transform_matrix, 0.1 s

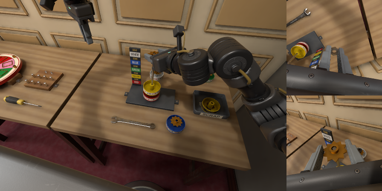R 572 97 273, 69 64 -34, 69 -72 5, 51. L 538 344 317, 0 0 -100, 59 80 0, 16. Base. Head 15 50. Camera 125 20 567, 62 17 -77, 26 -97 0
right matrix: 0.213 0.695 0.687 0.572 0.274 -0.717 0.640 0.097 0.938 0.052 -0.343 0.273; gripper: 0.051
left matrix: -0.804 0.594 -0.002 0.538 0.594 0.804 0.004 0.344 0.004 0.002 -1.000 0.317; gripper: 0.016
base: 0.000 0.000 0.000
head: 0.261 0.876

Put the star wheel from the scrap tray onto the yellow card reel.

right matrix: 0.213 0.695 0.687 0.572 0.272 -0.718 0.641 0.098 0.938 0.050 -0.342 0.268; gripper: 0.048
left matrix: -0.804 0.594 -0.002 0.538 0.594 0.804 0.004 0.344 0.004 0.003 -1.000 0.317; gripper: 0.000
